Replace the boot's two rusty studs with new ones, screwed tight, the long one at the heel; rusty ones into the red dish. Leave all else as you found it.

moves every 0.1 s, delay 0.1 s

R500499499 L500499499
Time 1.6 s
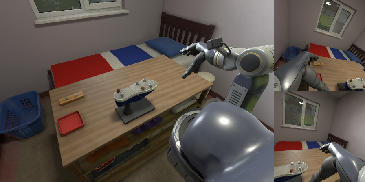C541 R546562365453579539511461591096t515488623i521606624m504606625r487607622l472604602e576609308 L400553312559557557568503427096t515512623i521394624m504394625r487393622l472396602e390595226 E457542

Lm500502500
Li498500500m500519499r500511501l500502501
Li496500500m500544485r500542494l502524507
Li495500500m502555462r502564467l506554496
Lm502542456r503552448l507561468
Li498500500m502518468l504538454
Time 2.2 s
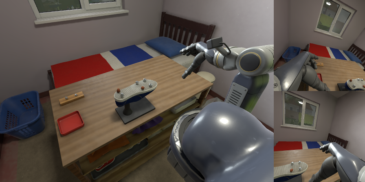C541 R546562365453579539511461591096t515488623i521606624m504606625r487607622l472604602e576609309 L400553312559557557568503427076t515512623i517395624m505447600r488449603l476436606e390595227 E457542

L500500498l502512463
Lm500501494l500500483
Lm500500496r500499495
Ll500500498 B501498496
B505493485
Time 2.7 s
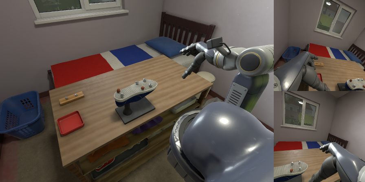C541 R546562365453579539511461591096t515488623i521606624m504606625r487607622l472604602e576609309 L400553312559557557568503427072t515512623i516395624m506456575r490460567l478461560e390595227 E457542

R501500499 B510487470
B515481455
B518475444
B520471436
B522469432
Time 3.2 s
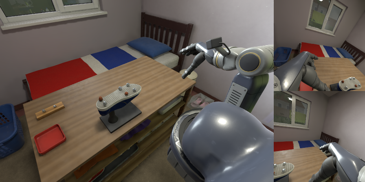C541 R546562365453579539511461591096t515488623i521606624m504606625r487607622l472604602e577609309 L400553312559557557568503427072t515512623i516395624m506456575r490460567l478461560e391595227 E457542

B522468430
B521469431
B519472436
B517476445
B514481457
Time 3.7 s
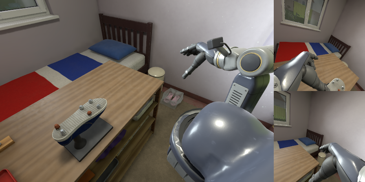C542 R546563365453579539511461591096t515488623i521606624m504606625r487607622l472604602e574609307 L400553311559557557568503427072t515512623i516395624m506456575r490460567l478461560e390595222 E457542

L499499496 B510487470
B505494484
hold
hold
hold
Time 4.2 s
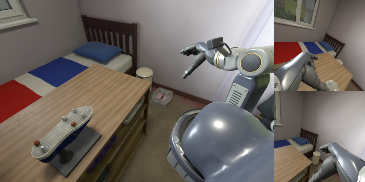C541 R546562364453579539511461591096t515488623i521606624m504606625r487607622l472604602e576609308 L400553311559557557568503427072t515512623i516395624m506456575r490460567l478461560e390595226 E457542

hold
hold
hold
hold
hold
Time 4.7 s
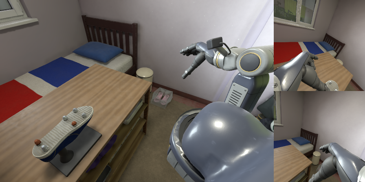C541 R546563365453579539511461591096t515488623i521606624m504606625r487607622l472604602e576609308 L400553312559557557568503427072t515512623i516395624m506456575r490460567l478461560e390595226 E457542

R500499498 E503500
E518499
E545498
E579497
E609496
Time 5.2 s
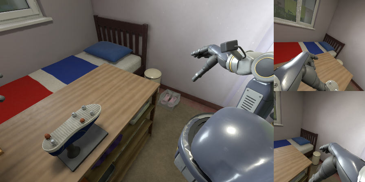C541 R560563359457579544521461590096t515488623i521606624m504606625r487607622l472604602e584609299 L410553322565557550560503420072t515512623i516395624m506456575r490460567l478461560e390595239 E464541

E631495
E642494
E640494
E626495
E600496
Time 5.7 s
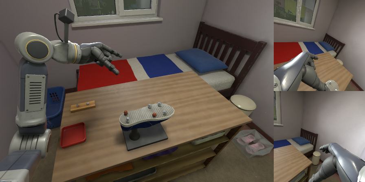C539 R630563287497579561574461554096t515488623i521606624m504606625r487607622l472604602e609609227 L491553358582557496493503400072t515512623i516395624m506456575r490460567l478461560e422595308 E505540

E566497
hold
hold
hold
hold
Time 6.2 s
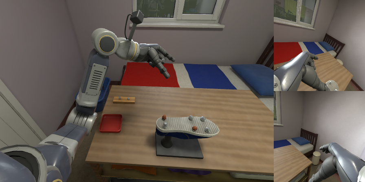C539 R641563247515579560587461530096t515488623i521606624m504606625r487607622l472604602e603610195 L529554355577557472464503407072t515512623i516395624m506456575r490460567l478461560e448596327 E522539

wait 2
L499501499500500501500t500499500i500501500
L499509496502501505500t500491501i500509501
L500517493505502509500t500488501i500512501
L500522491507503512500t500485501i500516501
L501523491508504515500t500487500i500514500
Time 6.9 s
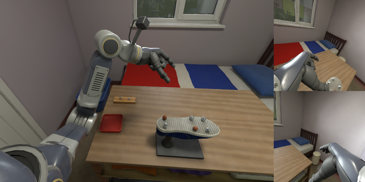C539 R641563247515579560587461530096t515488623i521606624m504606625r487607622l472604602e603610195 L529561353569568474461504408053t515500624i516407625m506456575r490460567l478461560e447596327 E522539

L501523491508504516500t500487500i500513500
L501521491508504516500t500486500i500513500
L501521491508504516500t500487500i500513500
L501521492508504515500t500490500i500512500
L501520491508504515500t500491500i500504500
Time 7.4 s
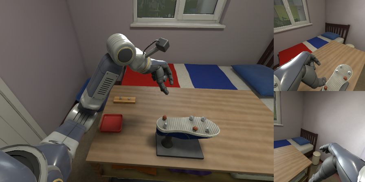C539 R641563247515579560587461530096t515488623i521606624m504606625r487607622l472604602e603610195 L529574349543588481453505412024t515481624i516428625m506456575r490460567l478461560e447593328 E522539

L501520491508504516500t500492500i499504500e501490505
L501522491508503516500t500498499i500505499m500500499r500500499e502491504
L501523491508503515500t501483495i502522494m500500497r500500497l501499498e504493503
L502524491507504515500t500496499i500504499m500501500r500500499l500500499e505494503
L502525491507504515500t501482495i502514495m500500498r500500498l500500498
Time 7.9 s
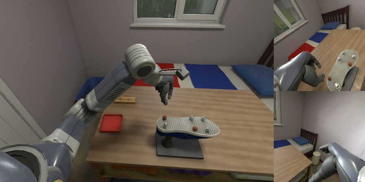C539 R641563247515579560587461530096t515488623i521606624m504606625r487607622l472604602e603610195 L529586345517598492446503416004t516468622i516442623m506456573r490460565l479461559e448589330 E522539

L501523492506503512500t499507502i498489503m500500502r500500501l500500501
L500519494504502508500
L499511497502501504500t499511503r500500502
hold
hold
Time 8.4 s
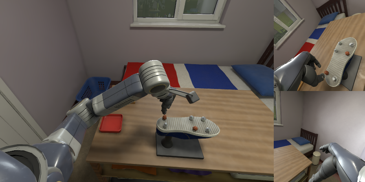C539 R641563247515579560587461530096t515488623i521606624m504606625r487607622l472604602e603609195 L530596342500600500443500418012t515472624i515434625m506456575r490460566l479461559e450589330 E522539

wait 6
L498499499
hold
hold
hold
L498509500
L498518501500499500500
L498523501500498500500
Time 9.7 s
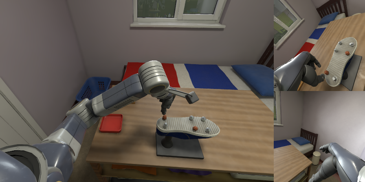C539 R641563247515579560587461530096t515488623i521606624m504606625r487607622l472604602e603610195 L529598343500600500443500418013t515473624i515434625m506456575r490460566l479461560e449592329 E522539

L498524501
L498519500
L499513499e495505496
L499506499
hold
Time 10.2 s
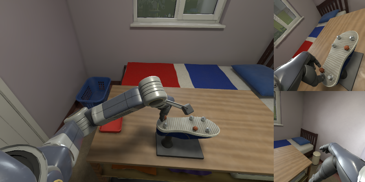C539 R641563247515579560587461530096t515488623i521606624m504606625r487607622l472604602e603610195 L529608343500600500444500417013t515473624i515434625m506456575r490460566l479461560e447597326 E522539

hold
Lt500497500i500503500
Lt500496500i500504500
Lt500496500
Lt500496500i500504500
Li500504500
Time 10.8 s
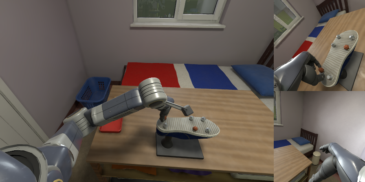C539 R641564247515579560587461530096t515488623i521606624m504606625r487607622l472604602e603610195 L529609343500600500444500417008t515470624i515437625m506456575r490460566l479461560e446597326 E522539

Lt500497500i500504500
Lt500497500i500499500
Lt500498500i500503499m500500499
Lt501494498i502508497m500500498r500500498l500500498
Lt501489497i502514496m500500497r500500497
Lt501489496m500500497l501500497
Lm500500497r500500497
Lt501489496m500500497r500500497l501499498
Lm500500497r500500497l501500498
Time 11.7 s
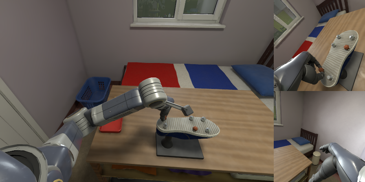C539 R641563247515579560587461530096t515488623i521606624m504606625r487607622l472604602e603610195 L529608343500600500444500417003t515466624i516440625m506456571r490460563l479461556e446597326 E522539

Lm500500497r500500497l500500498
L499500499500498500500t501486496i502514495m500500497r500500497l500500498
L499500499500489500500t502483494i503518493m500500497l500500498
L499500500500479500500t502482494m500500497r500499498l500499498
L499500500500475500500t502481494i503519493m500500497l500499498
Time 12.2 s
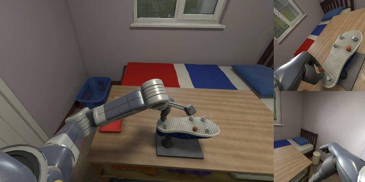C539 R641563247515579560587461530096t515488623i521606624m504606625r487607622l472604602e603610195 L529609343500600500454500411003t514466624i516440625m506456566r491460559l479460553e448597326 E522539

L498499499501474500500t504481494m500500497r499499498
L498499499500474501500e523494503
L498500500500476501500t508481493m500499499r499499499l500499499e516479510
L497500500500485500500e505478510
L497499499500494500500
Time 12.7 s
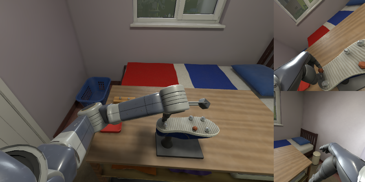C539 R640564247515579560587461530096t515488623i521606624m504606625r487607622l472604602e602610195 L529608343500600500499500400003t510467624i516442625m506455563r490459556l478458551e459590330 E522539

Lt510480493i503517493r500498499
L498500500
hold
hold
hold
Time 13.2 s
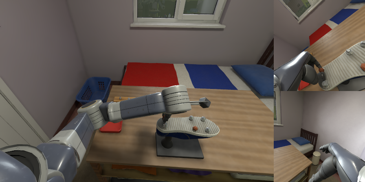C539 R641563247515579560587461530096t515488623i521606624m504606625r487607622l472604602e603610195 L529609343500600500500500400004t517467624i516442625m507455563r490457556l478458551e459590330 E522539

Lt503480493
L500500500500498500500t502481493i503515494e500493503
L500500499500486500500t502483494i502514495e502462513
L499500499500472500500t502484495i502512496e510436517
L499500499500464500500t503486496e519430511
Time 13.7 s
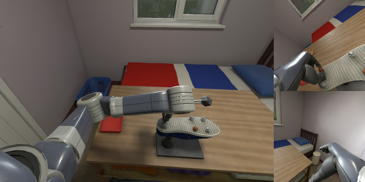C539 R641564247515579560587461530096t515488623i521606624m504606625r487607622l472604602e603610195 L529609343500600500515500401004t516467624i516441625m507455563r490457556l478458551e460583332 E522539

Re500500499 L498500499500462500500i502512496e524436502
L498500500500461500500i502512496e525446496
L498499500500462500500t502488497i501510497e526460492
L498499500500474500500t501495499i501504499e518476493
L498500500500489500500t500500499i500499500
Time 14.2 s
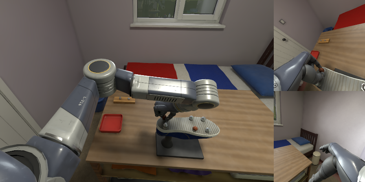C539 R640564247515579560587461530096t515488623i521606624m504606625r487607622l472604602e602610195 L529608343500600500574500433005t516468624i516441625m507455563r490457556l478458551e472552333 E522539

Lt500501500i500498500
Lt500502500i499496500
Lt500503500i499495500
Lt500503500i499495500m500502503r500502504l500501503
Lt500503500i500496500m500501503r500501504
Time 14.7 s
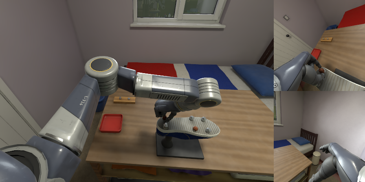C539 R640563247515579560587461530096t515488623i521606624m504606625r487607622l472604602e603609195 L529608343500600500577500437011t515472625i515436625m506455563r490457556l478458551e474550332 E522539

Lt500501500m500501507r500502507l501502506
Lm500499505l500501503
Lm500500503r500500504l500500503
Lm500500502r500500502l500500502
Lm500500502r500500502
hold
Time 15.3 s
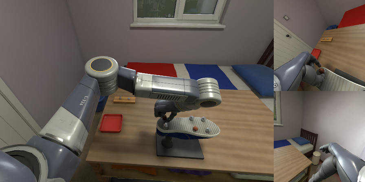C539 R640563247515579560587461530096t515488623i521606624m504606625r487607622l472604602e603610195 L529608343500600500577500436014t515473624i515433625m507456570r490459564l478460558e474550332 E522539

Lm500500502r500500502l501500501
L498499499500501499500m500500502
L499499500500518499500e488488501
L499499500500539500500m500500502l500501501
L498500499500550500500e464484503
L499500499500552500500
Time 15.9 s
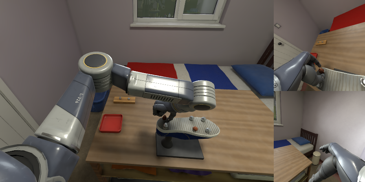C539 R640564247515579560587461530096t515488623i521606624m504606625r487607622l472604602e602610195 L529609343500600500556500417014t515473624i515433625m507456573r490459566l479461559e468546333 E522539

L499499500500552500500e450493501
L499499500500552499500
L499499499500552499500e446504495
L500500499500551500500
L500499500500546499500e460511492
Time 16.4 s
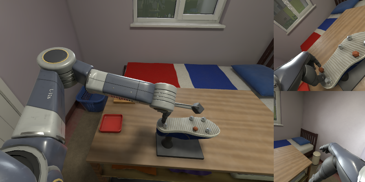C539 R641564247515579560587461530096t515488623i521606624m504606625r487607622l472604602e603610195 L529609343500600500461500408014t515473624i515433625m507456574r490459566l478461560e442543332 E522539

L500499500499541499500
L500499500499538499500
L500499500500537499500
L499500500500537499500
L499500500500539500500e504538504
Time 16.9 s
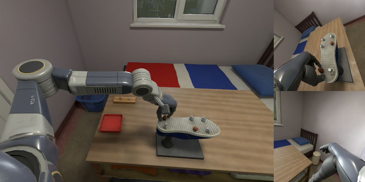C539 R641563247515579560587461530096t515488623i521606624m504606625r487607622l472604602e603610195 L530608343500600500407500463014t515473624i515433625m507456574r490459566l478461560e427552330 E522539

L500499500501543500500e515553505
L500500499500547500500e528549506
L499501499500550500500
L499500499501550500500
L499499499501533500500e528496506
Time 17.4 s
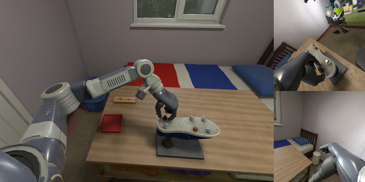C539 R641563247515579560587461530096t515488623i521606624m504606625r487607622l472604602e603610195 L530609343500600499415500552014t515473624i515433625m507456574r490459566l478461560e442573333 E522539

L499499499500512500500
hold
Lt500496500i500503500
Lt500495500i500505500
Lt500495500
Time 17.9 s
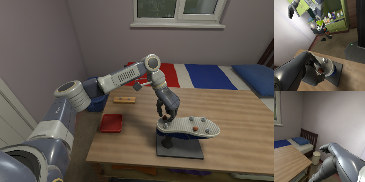C539 R641563247515579560587461530096t515488623i521606624m504606625r487607622l472604602e603610195 L530608343500600499427500568011t515472625i515434625m507456574r490459566l478461560e444572334 E522539

Lt500495500i500505500
Lt500495500i501505500
Lt499500500i501505500
Lt500496499i500504499
L499500499t501491497i501508497m500500498r500500497l501499498
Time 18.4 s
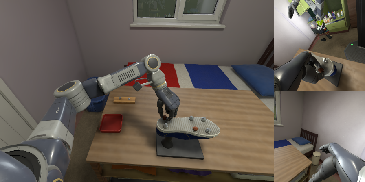C539 R641563247515579560587461530096t515488623i521606624m504606625r487607622l472604602e603610195 L530608343500600499427500568005t515468625i516439626m507456574r490459566l478461560e444572334 E522539

Lt502486495i502512495m500500497
Lr500500497l501499497
Lt501486496i502513496m500500497r500500497l501500497
Lt501487496m500500497r500500497
Lm500500497r500500497l500500498
L499499499500498500500t501486495i502514495m500500497r500500497l500500498
